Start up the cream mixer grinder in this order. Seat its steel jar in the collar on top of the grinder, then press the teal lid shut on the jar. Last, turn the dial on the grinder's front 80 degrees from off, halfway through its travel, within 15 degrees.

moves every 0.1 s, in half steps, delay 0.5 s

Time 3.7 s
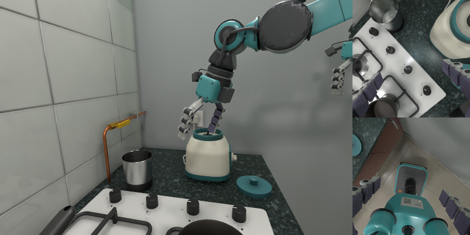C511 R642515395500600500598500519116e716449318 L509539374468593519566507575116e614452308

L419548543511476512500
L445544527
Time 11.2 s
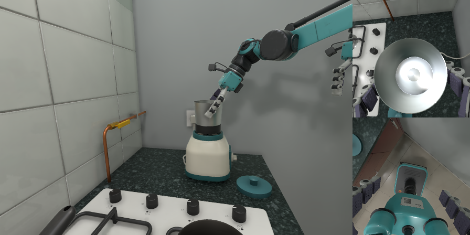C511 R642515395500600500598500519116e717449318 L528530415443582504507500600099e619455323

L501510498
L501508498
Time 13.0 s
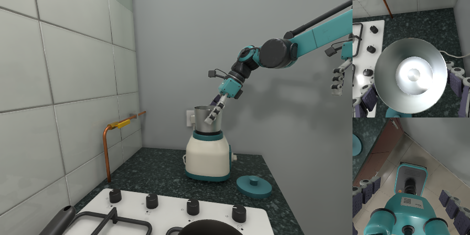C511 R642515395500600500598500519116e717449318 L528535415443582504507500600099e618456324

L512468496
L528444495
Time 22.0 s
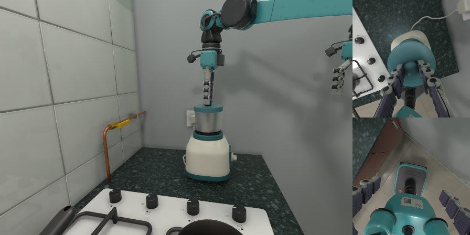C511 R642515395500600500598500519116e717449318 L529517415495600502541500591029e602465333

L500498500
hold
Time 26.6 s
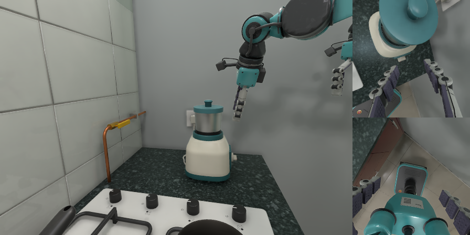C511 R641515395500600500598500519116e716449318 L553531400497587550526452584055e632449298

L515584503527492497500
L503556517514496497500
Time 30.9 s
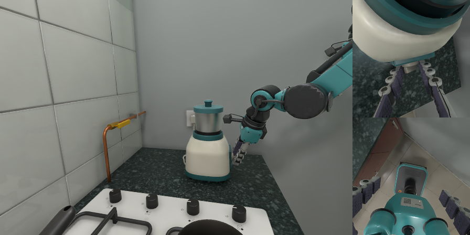C511 R642515395500600500598500519116e716449318 L555570408483591538522466591033e617454318

L503496502456502511500
L503496502456502511500
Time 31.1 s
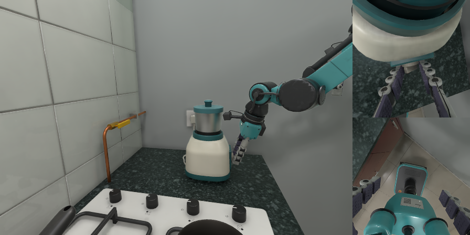C511 R642515395500600500598500519116e716449318 L555570408480594526523479595033e617455321

L503496502456502511500
L503496502458502512500
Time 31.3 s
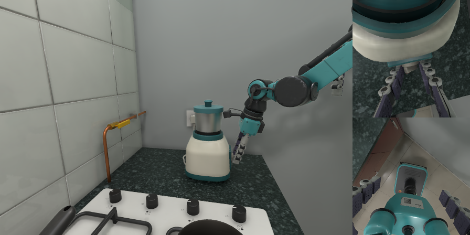C511 R642515395500600500598500519116e716449318 L555570409477596513524493597033e617456325

L503496502458502512500
L503496502462502510500
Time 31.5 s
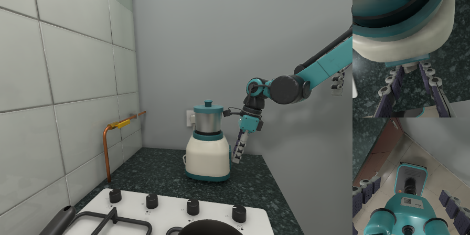C511 R642515395500600500598500519116e717449318 L555570409474596500524506597034e616458329

L503496499470502508500
L503496499482502505500
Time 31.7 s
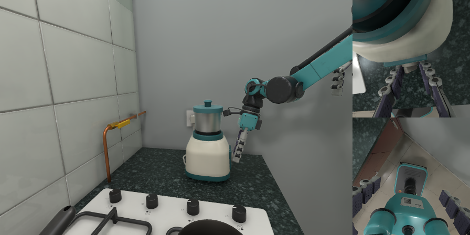C511 R642515395500600500598500519116e717449318 L555570409470595487523520595033e615461335

hold
L503496499497502501500
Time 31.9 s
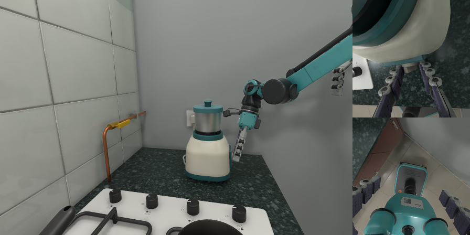C511 R642515395500600500598500519116e717449318 L555570410467591475522533592034e615465340

hold
hold
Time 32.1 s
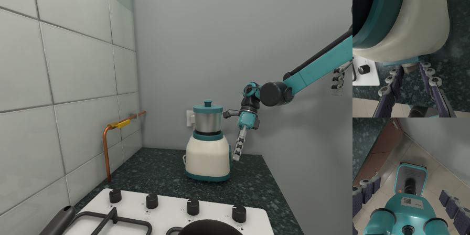C511 R642515395500600500598500519116e717449318 L555570410465587466521543588033e614468345

hold
L503496499500502500521
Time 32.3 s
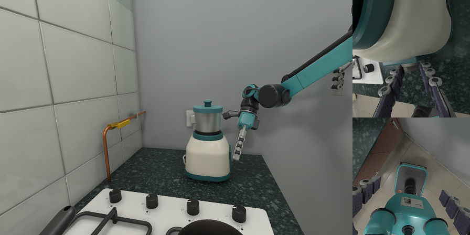C511 R642515395500600500598500519116e717449318 L555570410464586463521546586033e614469347

hold
hold
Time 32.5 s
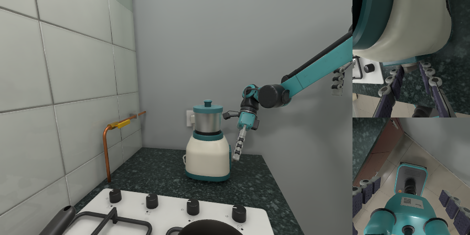C511 R642515395500600500598500519116e717449318 L555570410464586463521546586033e614469347

hold
L502496497
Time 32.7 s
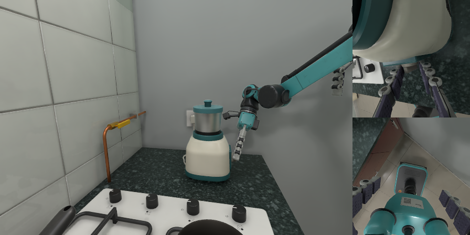C511 R642515395500600500598500519116e717449318 L555570410464586463521546586033e614470347

L516490494
L534484490
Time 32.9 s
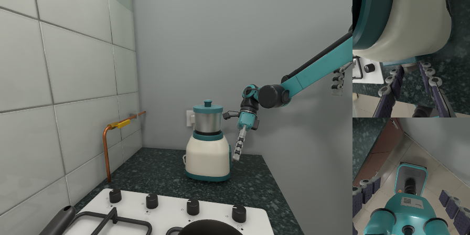C511 R642515395500600500598500519116e717449318 L555570410464586463521546586041e614470347

L555462484
L567438481
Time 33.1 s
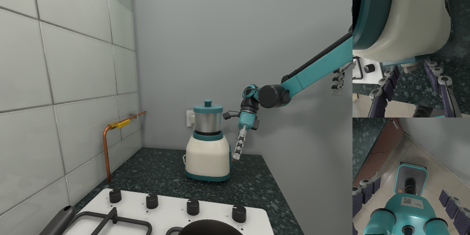C511 R642515395500600500598500519116e717449318 L555570410464586463522546586055e614470347

L561430482
L549436485
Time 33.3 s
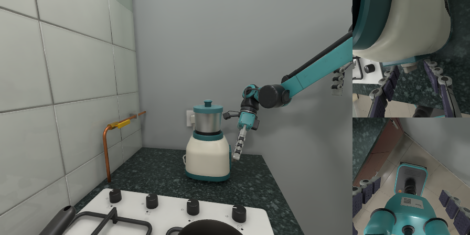C511 R642515395500600500598500519116e717449318 L556570410464586463522546586055e614469347

L530458492
L515478496
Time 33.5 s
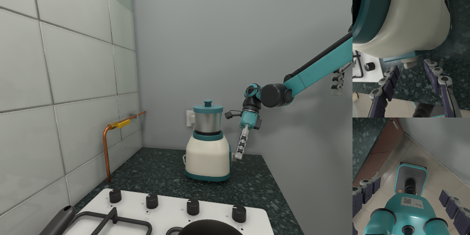C511 R641515395500600500598500519116e717449318 L559568409464586463522546586055e617467345

hold
hold
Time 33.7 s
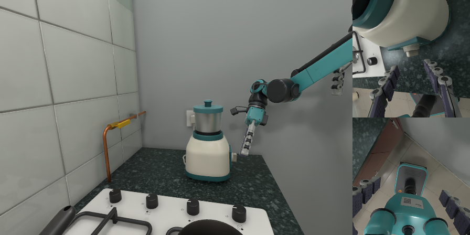C511 R642515395500600500598500519116e717449318 L565562407464586463522546586055e620464341

hold
hold
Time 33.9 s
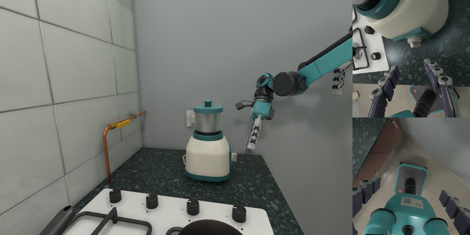C511 R642515395500600500598500519116e716449318 L568558407464586463522546586055e621462338

hold
hold
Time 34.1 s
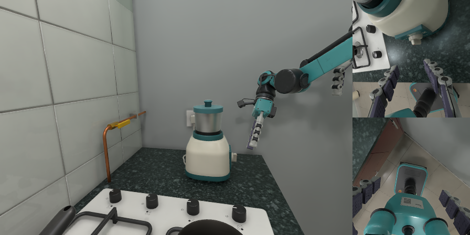C511 R642515395500600500598500519116e716449318 L568557407464586463522546586055e622462338

hold
hold
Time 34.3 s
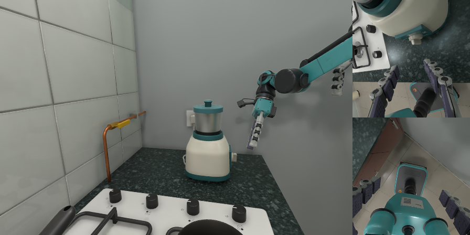C511 R642515395500600500598500519116e716449318 L568557406464586463522546586055e622462338

hold
hold
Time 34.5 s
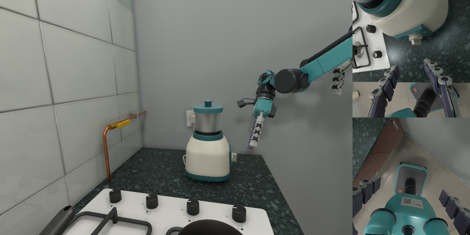C511 R642515395500600500598500519116e716449318 L568557406464586463522546586055e622462338

hold
hold
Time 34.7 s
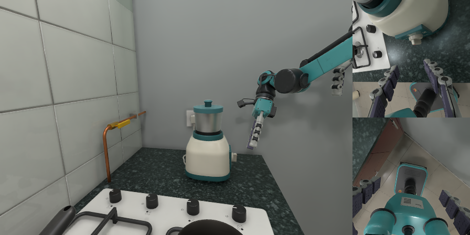C511 R642515395500600500598500519116e716449318 L568557406464586463522546586055e622462338

hold
hold
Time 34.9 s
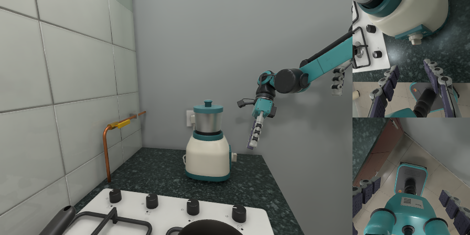C511 R642515395500600500598500519116e716449318 L568557406464586463522546586055e622462338

hold
hold
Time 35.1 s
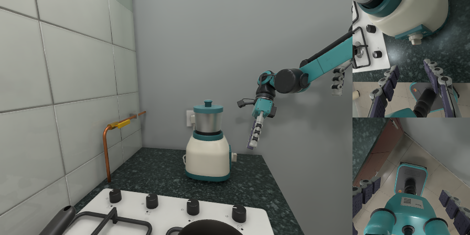C511 R642515395500600500598500519116e716449318 L568557406464586463522546586055e622462338

hold
hold
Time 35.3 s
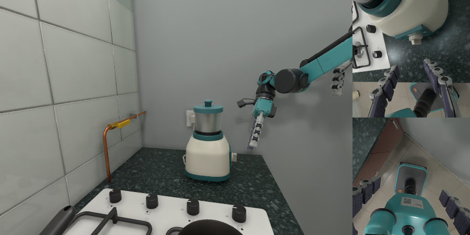C511 R642515395500600500598500519116e716449318 L568557406464586463522546586055e622462338

hold
hold
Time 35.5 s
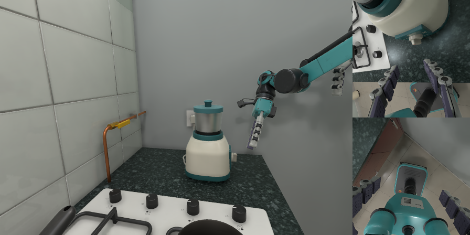C511 R642515395500600500598500519116e716449318 L568557406464586463522546586055e622462338

hold
hold
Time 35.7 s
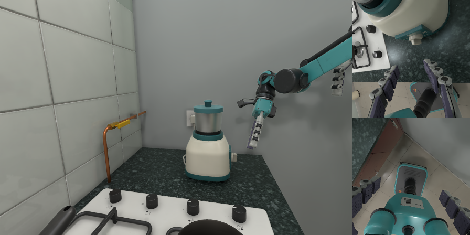C511 R642515395500600500598500519116e716449318 L568557406464586463522546586055e622462338

hold
hold
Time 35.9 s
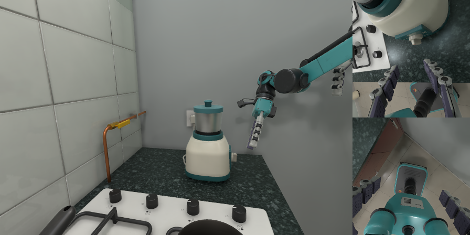C511 R642515395500600500598500519116e716449318 L568557406464586463522546586055e622462338

done
